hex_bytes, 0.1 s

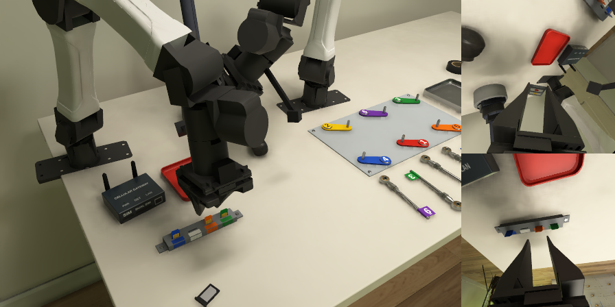R -40 490 499, 13 97 -20, 84 1 55, 32. L -9 434 684, -66 75 -2, -56 -50 -66, 31. Camera 549, 0 60 80, 100 0 0

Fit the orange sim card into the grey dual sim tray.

80080480F8037F47FEA4E800800800800800800B7D
